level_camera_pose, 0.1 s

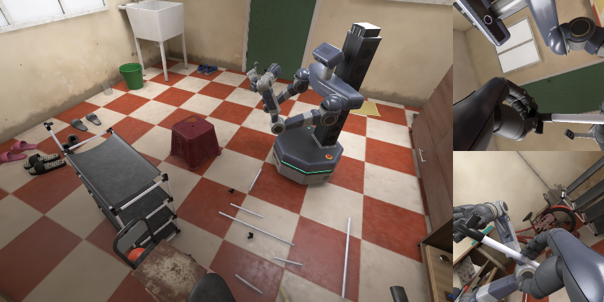R 258 696 1420, 66 7 -75, -74 -10 -66, 36, tips 15 21 124, 24 72 125, 7 73 125, -10 40 66, -22 39 60. L 283 567 1392, -20 15 97, -92 30 -24, 1, tips 14 -36 124, 26 -58 127, 5 -45 121, -10 -44 56, -22 -42 51. Base. Camera 1392, 1 67 74, 100 -1 0
R564674605566507425426490434036t500500500i500500500m500500500r500500500l500500500 L571642598480515597408530476001t500500500i500500500m500500500r500500500l500500500 B500500500

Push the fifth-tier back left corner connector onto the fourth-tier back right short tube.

R563674605565511425427485434036t500499500i500501500r500500499 L571642598480515597408530476000t506489497i496515494m500499500
